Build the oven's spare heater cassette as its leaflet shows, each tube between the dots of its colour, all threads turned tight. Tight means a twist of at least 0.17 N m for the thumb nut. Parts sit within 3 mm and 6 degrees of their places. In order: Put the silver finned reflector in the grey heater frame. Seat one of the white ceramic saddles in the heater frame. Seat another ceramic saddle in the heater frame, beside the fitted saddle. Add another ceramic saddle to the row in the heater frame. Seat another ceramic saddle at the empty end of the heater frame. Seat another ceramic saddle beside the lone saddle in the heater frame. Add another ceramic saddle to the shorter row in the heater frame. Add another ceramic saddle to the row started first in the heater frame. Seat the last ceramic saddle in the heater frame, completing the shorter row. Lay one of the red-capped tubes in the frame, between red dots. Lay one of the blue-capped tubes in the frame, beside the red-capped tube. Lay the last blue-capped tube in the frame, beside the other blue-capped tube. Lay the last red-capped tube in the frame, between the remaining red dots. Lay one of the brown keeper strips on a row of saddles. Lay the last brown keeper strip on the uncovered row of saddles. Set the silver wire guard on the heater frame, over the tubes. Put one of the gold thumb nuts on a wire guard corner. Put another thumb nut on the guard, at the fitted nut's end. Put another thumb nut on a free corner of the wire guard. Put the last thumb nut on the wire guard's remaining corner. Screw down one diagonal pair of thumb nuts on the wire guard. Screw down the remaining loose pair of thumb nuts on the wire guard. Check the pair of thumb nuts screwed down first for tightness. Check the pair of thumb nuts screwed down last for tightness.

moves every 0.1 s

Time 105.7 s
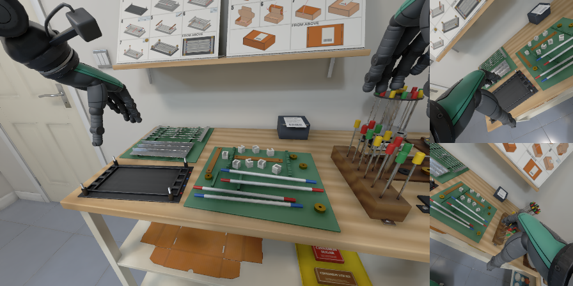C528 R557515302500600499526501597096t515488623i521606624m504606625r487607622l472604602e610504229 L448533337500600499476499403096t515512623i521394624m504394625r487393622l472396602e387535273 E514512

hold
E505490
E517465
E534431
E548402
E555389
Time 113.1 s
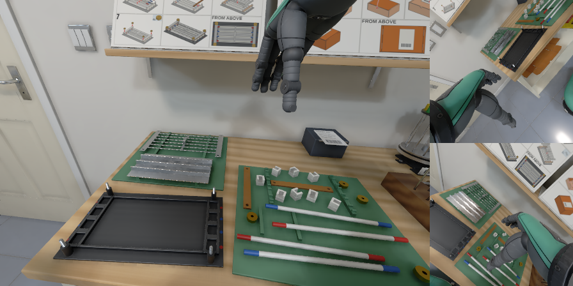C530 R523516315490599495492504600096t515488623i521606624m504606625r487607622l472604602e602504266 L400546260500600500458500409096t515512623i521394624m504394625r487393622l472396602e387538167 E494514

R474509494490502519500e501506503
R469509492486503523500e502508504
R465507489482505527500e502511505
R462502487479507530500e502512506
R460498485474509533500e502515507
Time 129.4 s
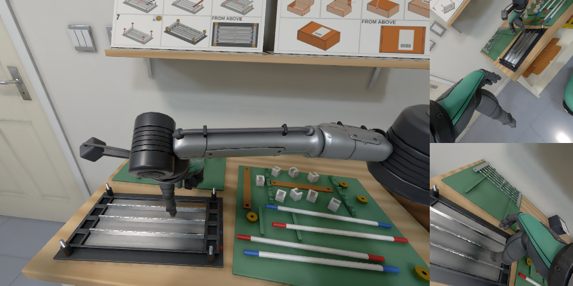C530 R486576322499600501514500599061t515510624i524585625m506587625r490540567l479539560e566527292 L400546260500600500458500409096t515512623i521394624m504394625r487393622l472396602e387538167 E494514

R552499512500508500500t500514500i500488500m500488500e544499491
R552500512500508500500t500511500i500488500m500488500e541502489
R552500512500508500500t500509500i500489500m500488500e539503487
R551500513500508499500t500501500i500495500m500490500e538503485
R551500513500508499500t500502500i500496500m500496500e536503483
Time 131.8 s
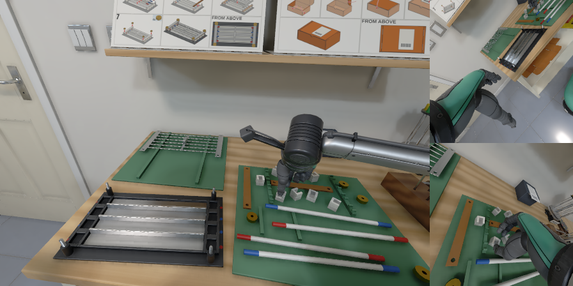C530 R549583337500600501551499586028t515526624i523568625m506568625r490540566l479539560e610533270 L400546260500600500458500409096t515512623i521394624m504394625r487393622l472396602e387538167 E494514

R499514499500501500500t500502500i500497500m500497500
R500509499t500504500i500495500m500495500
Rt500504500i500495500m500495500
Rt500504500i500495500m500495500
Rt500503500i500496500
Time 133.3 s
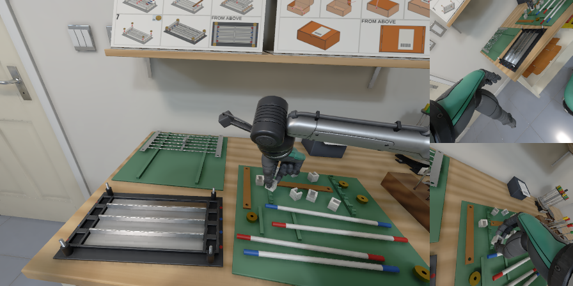C530 R538575335504600498570498571014t515531624i524560626m506560625r490540560l479540555e599528279 L400546260500600500458500409096t515512623i521394624m504394625r487393622l472396602e386538167 E494514

R448499492498531493500t501508499i499495499m500496499r500501498l500501498e422472533
R447499491498532493500t501508498i499495498r500501498e418474523
R448499491498532493500r500501498l500501498e414474512
R449500492498532493500t501507498e411475501
R453506493498531493500t500505499i499497499m500497499r500501499e414486493
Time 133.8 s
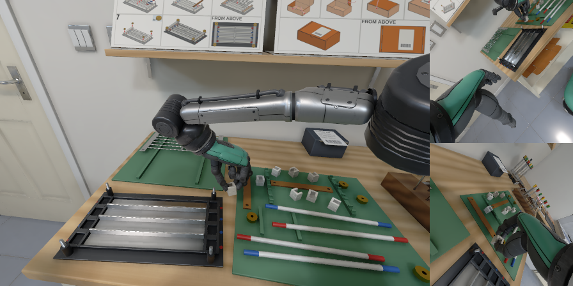C530 R512576331514598489597489522013t515531624i524560625m506559625r490542558l478541552e556514289 L400546260500600500458500409096t515512623i521394624m504394625r487393622l472396602e387539168 E494514

R460511494499528494500e423498488
R475516496500519496500r500500501l501500501e448507490
R489516499501511499500m500498499e476510496
R498512500500505500500e493509500
R500507500t501504499l500500501e498506501
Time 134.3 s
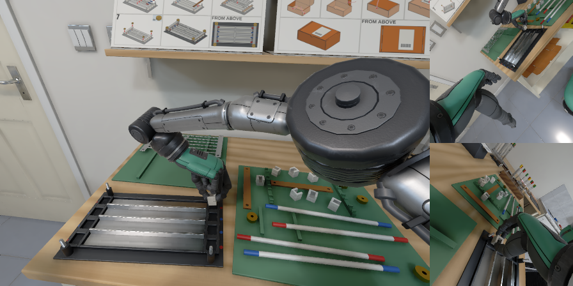C530 R503583329515598484599484496014t515531624i523560625m507559625r490542558l479541553e533517286 L400546260500600500458500409096t515512623i521394624m504394625r487393622l472396602e387539167 E494514

Rr500500501e499501500
Rl500499501
Rr500500501l500499501
hold
hold
R503500499500499501500
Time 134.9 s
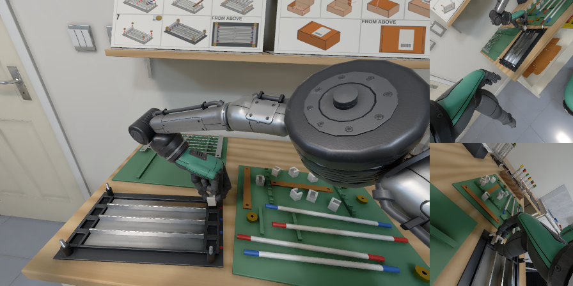C530 R503583329515598484599484497014t515531624i523560625m507559625r490542560l478540554e533517286 L400546260500600500458500409096t515512623i521394624m504394625r487393622l472396602e387539167 E494514

R504500498499497502500
R503501498e510500503
R502503499e507506504
R500505500e504508503
R500503501
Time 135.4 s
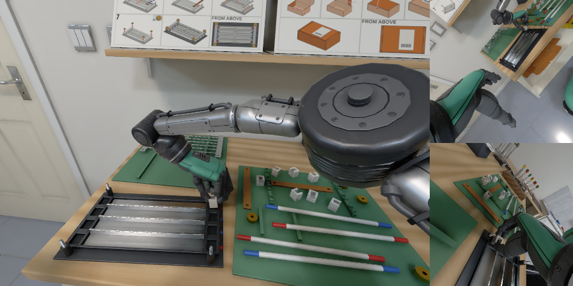C530 R504584329514598484599486499014t515531624i523560625m507559625r490542560l478540554e536518288 L400546260500600500458500409096t515512623i521394624m504394625r487393622l472396602e387539167 E494514

R498503501
R497501503501500501500
R499502502503500504500
R501503499506500506500e519498505
R503503497508500507500
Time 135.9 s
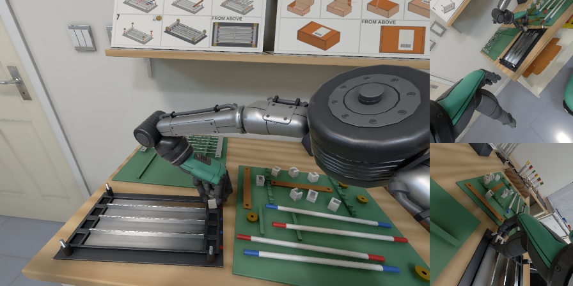C530 R503586330508599490600491499014t515531624i523560625m507559625r490542560l478540554e539518288 L400546260500600500458500409096t515512623i521394624m504394625r487393622l472396602e387538167 E494514

R503503497508500508500
R503503497509500508500t500506499
R503504496508500508500i500497499
R502503497l500501499
R501501499500500500500t500504499
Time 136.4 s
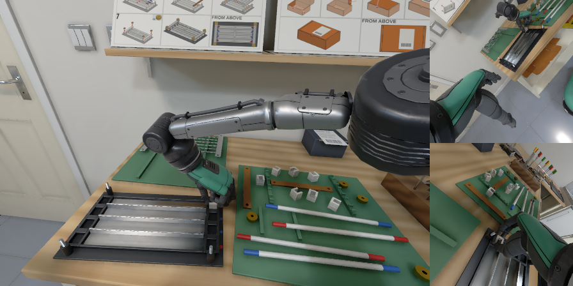C530 R504587329497600502600503498013t515531625i524560625m507559625r490542560l478540554e550514289 L400546260500600500458500409096t515512623i521394624m504394625r487393622l472396602e386539168 E494514

Rt500501500i500499500m500499500l501500500
Rt500499500i500501500m500501500l500499501
R500501500t500498500i499502500m500502500
Rt500498500i499502500m500502500
Rt500497500i500503500m500503500
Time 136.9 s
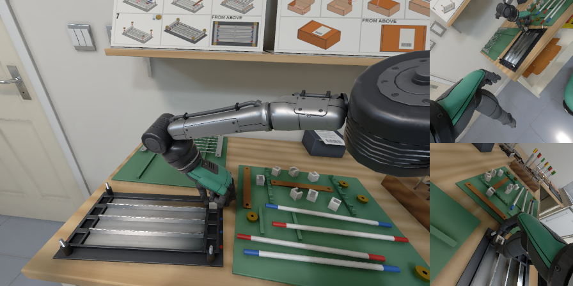C530 R504587329499600501600501498018t515529625i523562625m507561625r490542560l478540554e549515289 L400546260500600500458500409096t515512623i521394624m504394625r487393622l472396602e387538167 E494514

Rt500496500i500504500m500504500
Ri500503500m500503500
Rt500499500i500502500m500503500r500500502l501500502
Rt500501500i500501500l500500503
hold
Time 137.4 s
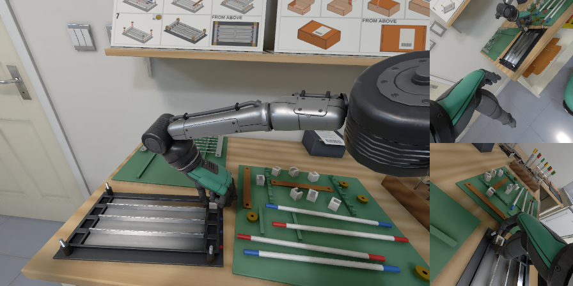C530 R504587329499600501600501498024t515526625i523565625m507566625r490542561l478540557e549515289 L400546260500600500458500409096t515512623i521394624m504394625r487393622l472396602e387538167 E494514

Rr500500502l500500502
Rl501500502
Rr499500502
Rr499500502
R500498500l500500501
R500488500
R503476501500499500500r500499501
R516472505500491500500
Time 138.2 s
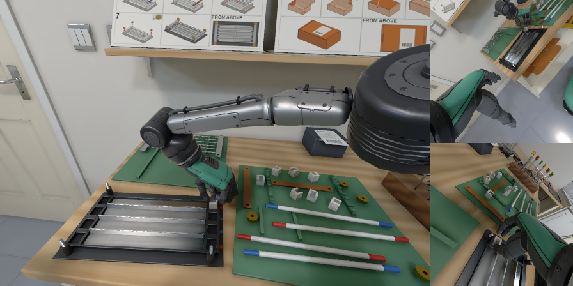C530 R505583329499600501600501499024t515527625i523566625m507566625r490541565l478539559e550513288 L400546260500600500458500409096t515512623i521394624m504394625r487393622l472396602e387538167 E494514

R530475510500481500500i501501500m500501500
R543485516500472500500r500499501e549480490
R551494519500467500500e557485487
R555500520499465500500i500501500e563491483
R555501520499465500500t500499500
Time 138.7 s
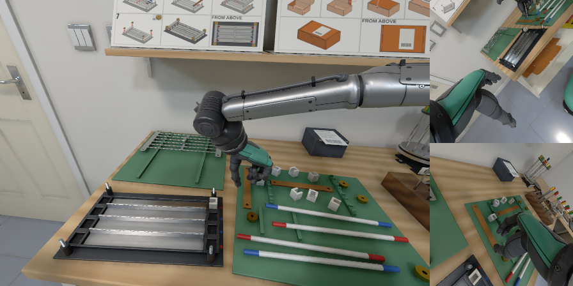C530 R526576337498600500589502546025t515527625i524567625m507567625r490540566l478539559e575505283 L400546260500600500458500409096t515512623i521394624m504394625r487393622l472396602e387538167 E494514

R554499520500465500500
R554500519501465500500m500501500
R553500519501465500500e563525468
R554500519500465500500i500501500e558534466
R555500520500465499500e549532464
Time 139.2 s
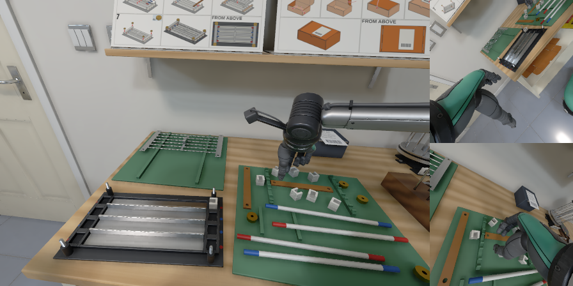C530 R554576346498600499545502589027t515526625i524567625m507568625r490540566l478539559e607514267 L400546260500600500458500409096t515512623i521394624m504394625r487393622l472396602e387539167 E494514

R555500521501464500500t500499500e538527465
R553500520500464500500e528522470
R551501519500466500500e518519480
R537507514501474500500e510513488
R521515508501483500500
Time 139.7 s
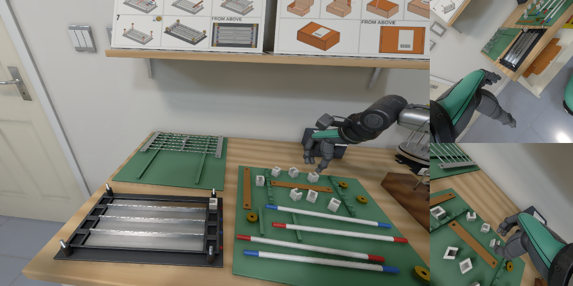C530 R580578356499600499488501599028t515525625i524568625m507568625r490540566l478539559e619525255 L400546260500600500458500409096t515512623i521394624m504394625r487393622l472396602e386539167 E494514

R507512503501491500500
hold
R499500499500499500500
R500500499
R500500500
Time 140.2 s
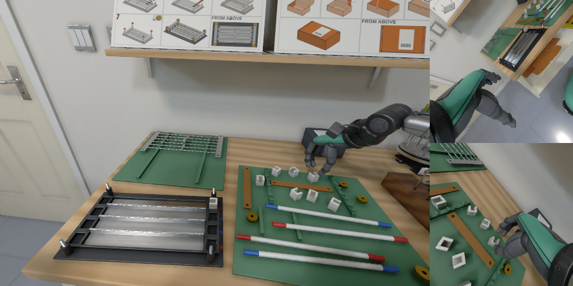C530 R582581356499600500480500598028t515525625i524568625m507568625r490540566l478539559e620527255 L400546260500600500458500409096t515512623i521394624m504394625r487393622l472396602e387539168 E494514

hold
hold
hold
R499505499501500500500
R498510499502500500500
R499515499502500500500
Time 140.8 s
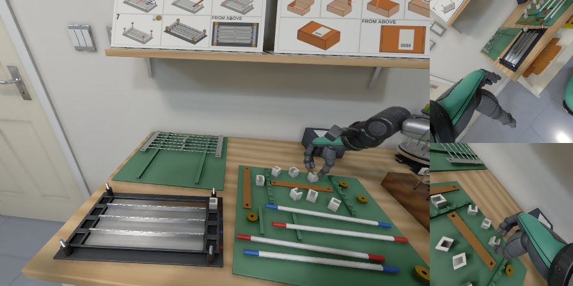C530 R582583356499600501480499598028t515525625i524568625m507568625r490540566l478539559e620527255 L400546260500600500458500409096t515512623i521394624m504394625r487393622l472396602e387539167 E494514

R500514500t500504500i500497500m500497500
R500509500t500506500i500495500m500495500
R500503500
Rt500505500i500495500m500495500
Rt501503499i500499499m500498499
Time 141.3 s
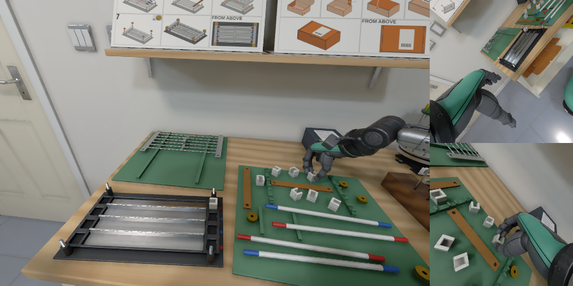C530 R581587356499600502480498598018t515530625i524563625m507563625r490540566l478539559e620529255 L400546260500600500458500409096t515512623i521394624m504394625r487393622l472396602e387539167 E494514

Rt501507498i499497499m499497499r500501498l501500498
R500498500t501509497i499497499m499497498r500500497
R500488500l501500497
R498477499500499500500i499496499m500496499r500500497
R488472493499494499500t500507498i499495499r500500497l501500498
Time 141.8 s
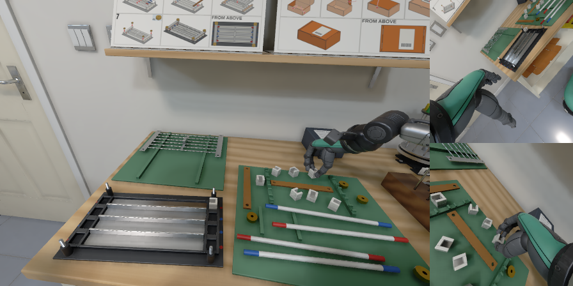C530 R581582356499600502480498598016t515532624i523564625m506563625r490540563l479540557e620528254 L400546260500600500458500409096t515512623i521394624m504394625r487393622l472396602e387538167 E494514

R474474487498488499500l500500498
R461483482497482499500m500496498r500500497l500500498e495489504
R453493479496479499500
R450498477495477499500i500496499r500501497l500501498
R449501476495477499500
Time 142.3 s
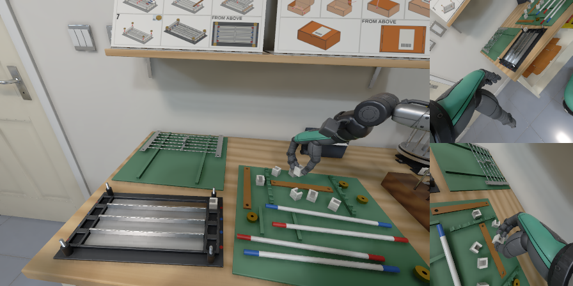C530 R562575347502600497451504587016t515531624i523563625m506562625r490540559l479540554e618524257 L400546260500600500458500409096t515512623i521394624m504394625r487393622l472396602e387538167 E494514

R450500476496477500500
R449500476496477500500r500501498l500501498e486493517
R449499476495477499500e484491518
R449499476495477499500e480491521
R450500477496477500500e478493522
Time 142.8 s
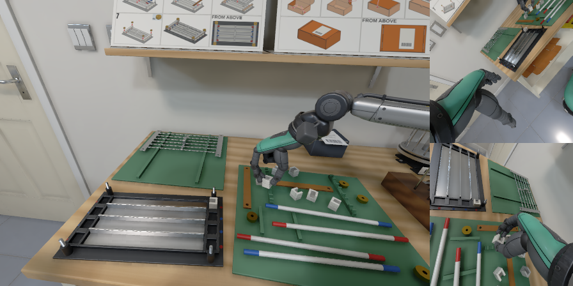C530 R535575335506599490420511559016t515531624i524563625m506562625r490541557l478541551e610520266 L400546260500600500458500409096t515512623i521394624m504394625r487393622l472396602e387538167 E494514

R450500477496477500500t500507498r500502499
R450500476496477500500
R450501476495477499500
R453504479495478499500e467500524
R460510482496479500500e468502521
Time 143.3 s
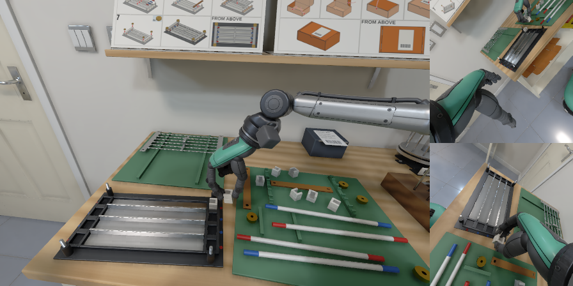C530 R512576325512598487404515525016t515531624i524563625m506562625r490543556l478541551e595519279 L400546260500600500458500409096t515512623i521394624m504394625r487393622l472396602e387539168 E494514

R475516488497484501500
R490517495498490501500
R499514499498495500500
R500507501
R500502500
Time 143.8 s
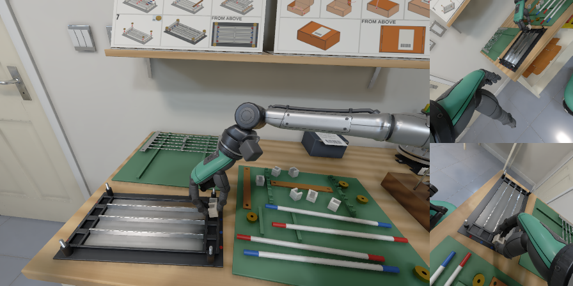C530 R503583321515598485401516504016t514531624i524563625m506562625r490543556l478541551e588523284 L400546260500600500458500409096t515512623i521394624m504394625r487393622l472396602e387539167 E494514

hold
hold
hold
hold
R501501500498500503500
R501503500495501504500
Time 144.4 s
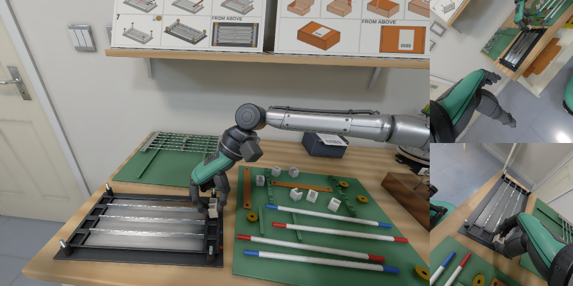C530 R503583321514598484401514504016t514531624i524563625m506562625r490543556l478541551e589523284 L400546260500600500458500409096t515512623i521394624m504394625r487393622l472396602e387539167 E494514

R501504500496501503500
R500504500
R498502501
R497501502500500501500
R498501501503500503500
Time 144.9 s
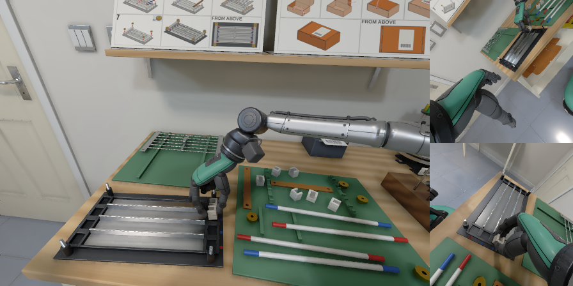C530 R502585321510598481401511504016t514531624i524563625m506562625r490543556l478541551e589526285 L400546260500600500458500409096t515512623i521394624m504394625r487393622l472396602e387539167 E494514

R501503499506500506500
R503503497508500507500
R503503497508500508500
R503504496509500508500
R503504496508500508500e517502489
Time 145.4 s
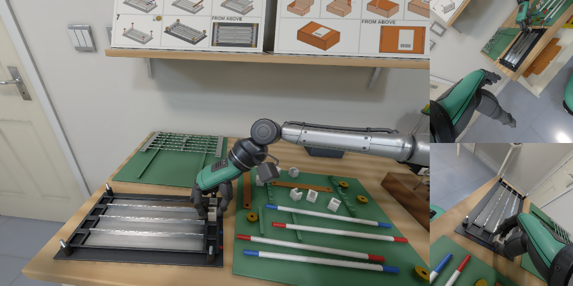C530 R503587320499600494400499505016t514531624i524562625m506562625r490543556l478541551e597528280 L400546260500600500458500409096t515512623i521394624m504394625r487393622l472396602e387539167 E494514

R502503497e510500493
R501502499500500500500t500506499i500498499m500498500
Rt500502500i500499500m500499500
Rt500499500i500501500m500501500
R500501499t500499500i500502501
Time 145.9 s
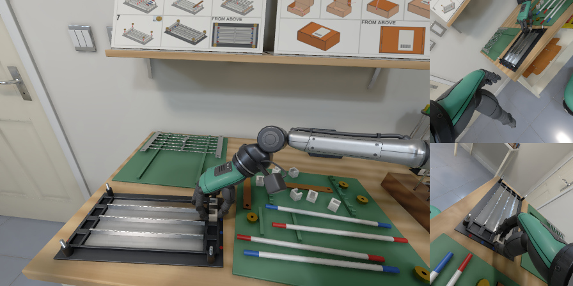C530 R503587320496600497400496505017t514530624i523562625m506563625r490543556l478541551e599528279 L400546260500600500458500409096t515512623i521394624m504394625r487393622l472396602e387539167 E494514

Rt500498499i500503500m500502499
Rt500499500m500502500
Ri500503500
hold
Ri501504501
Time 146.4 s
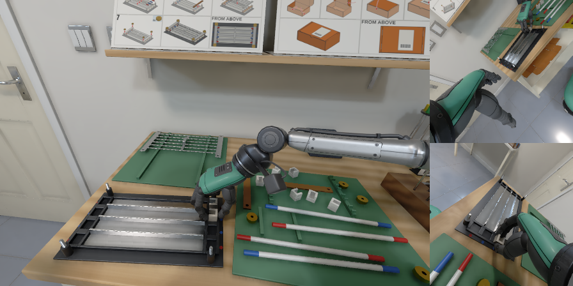C530 R503588320496600497400496505021t514528624i523563625m506565625r490543556l478541551e599528279 L400546260500600500458500409096t515512623i521394624m504394625r487393622l472396602e387539167 E494514

Ri501504501
hold
Ri501505501
hold
hold
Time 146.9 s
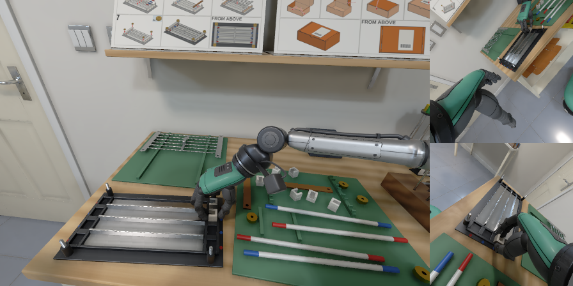C530 R503588320496600497400496505022t514528624i523566625m506565625r490543556l478541551e599528279 L400546260500600500458500409096t515512623i521394624m504394625r487393622l472396602e387539167 E494514

Ri501503501
R500498499
R500488499
R502477500500499500500
R514471504500494500500i501500500
R529474508501488500500t501499500i500499499m500501500r500499502l500499503
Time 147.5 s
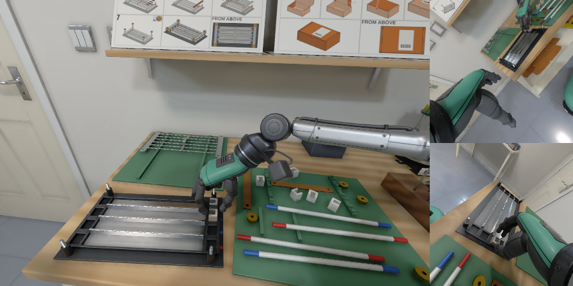C530 R506580321496600497400496502023t514528624i524568626m506565625r490543556l478541551e600527278 L400546260500600500458500409096t515512623i521394624m504394625r487393622l472396602e387539168 E494514

R544484512501483500500m500502500r500498506e513505491
R552494514501479500500t501498500r500498504l501498506e511506492
R556499515501477500500r500497504e508508495
R556499515501476500500m500501500r500499505l500500503e504505497
R556501515501477500500l500500502
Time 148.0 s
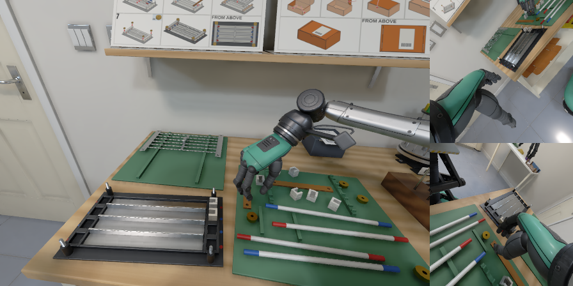C530 R531576326497600498406496466026t515526624i524567625m506567625r490540562l478539557e605530274 L400546260500600500458500409096t515512623i521394624m504394625r487393622l472396602e387538167 E494514

R556499516501477500500t500499500i500501500l500500502
R557501515501477499500r500500502
R556500515501477499500m500501500e492499507
R555500515501477499500e489497509
R552501514502478499500e488498511
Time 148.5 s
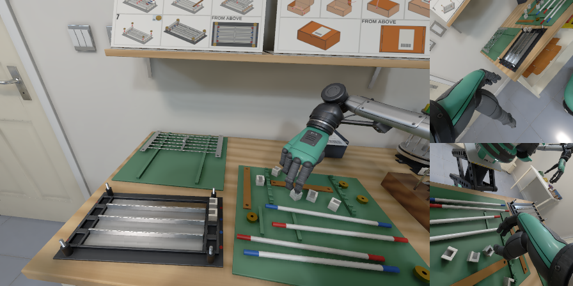C530 R560576334496600500427497432028t515526624i524568625m506568625r490540566l478539559e603531276 L400546260500600500458500409096t515512623i521394624m504394625r487393622l472396602e387539167 E494514

R538508510501482498500
R521515506501487498500
R508513503501492498500
R503505501
hold
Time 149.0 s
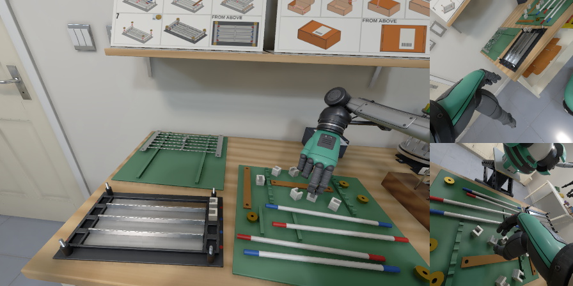C530 R571580336498600501442499418028t515526624i524568625m507568625r490540566l478539559e600532279 L400546260500600500458500409096t515512623i521394624m504394625r487393622l472396602e387538167 E494514

hold
hold
R500506498499501499500
R501512496
R501516497499501499500
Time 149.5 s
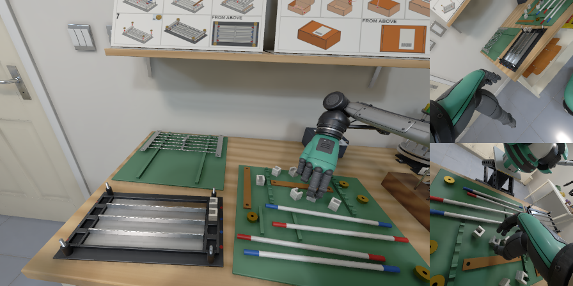C530 R571584335499600500441499419028t515526624i524568625m507568625r490540566l478539559e600533279 L400546260500600500458500409096t515512623i521394624m504394625r487393622l472396602e387538167 E494514

R501514499
R500509500
hold
hold
Rt500503500i500498500m500498500
Rt500505500i500496500m500496500
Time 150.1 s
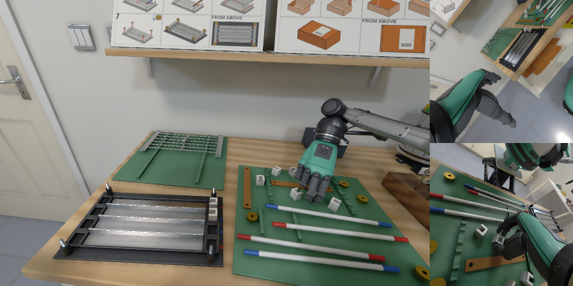C530 R571587335500600500441499419026t515527624i524567625m506568625r490540566l478539559e601535279 L400546260500600500458500409096t515512623i521394624m504394625r487393622l472396602e387538167 E494514

Rm500496500
Rt500505500i500496500m500496500
Rt500504500i500496500m500496500
Rt500502499i499499500m500499500
Rt501506498i499498499m500498499r500501498l501500499
Rt501508498i499498499r500500497l501500497
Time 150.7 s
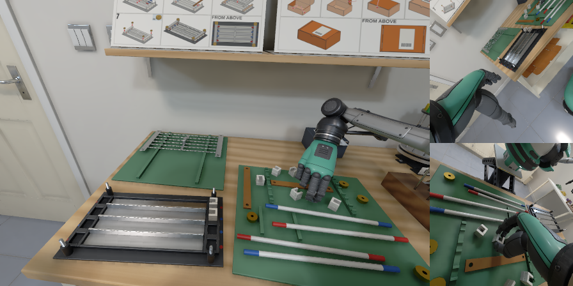C530 R571587335500600500441499419018t515531624i524564625m507564625r490540566l478539559e601535278 L400546260500600500458500409096t515512623i521394624m504394625r487393622l472396602e387538167 E494514

R500498500t501508498i500496499m500496499
R500489500r500500497
R498478499r500500497l501500498
R488471495500504499500m499496498l501501498e502487497
R476472490499509498500i499496499r500500497l500501498e504488496
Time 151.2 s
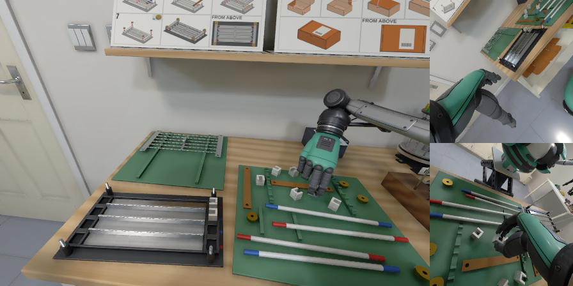C530 R571581335500600500441499420016t515532624i524563625m507563625r491540561l479539556e601532278 L400546260500600500458500409096t515512623i521394624m504394625r487393622l472396602e387538167 E494514

R462482485498515497500l500500498e506491494
R452494482498518496500t500507498r500500497l500500498e506496495
R448499481498520496500e505498496
R448500481498520496500e503497497
R448499481499520496500r499501499l500501499e500495499
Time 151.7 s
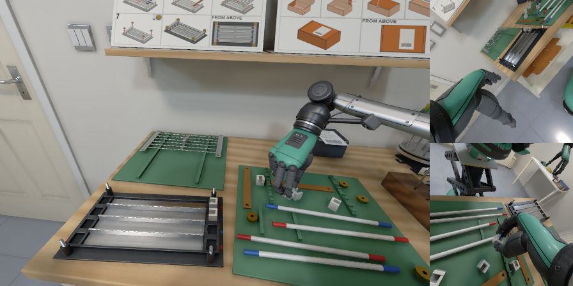C530 R546575327506600495418502442016t515532624i524563625m506563625r491540558l479540553e603529276 L400546260500600500458500409096t515512623i521394624m504394625r487393622l472396602e387538167 E494514

R447500480499520496500e497496502
R447500480499520496500e495495503
R448501480498521496500r500501499l500501499e491491505
R448500481498521496500
R448501481499520497500
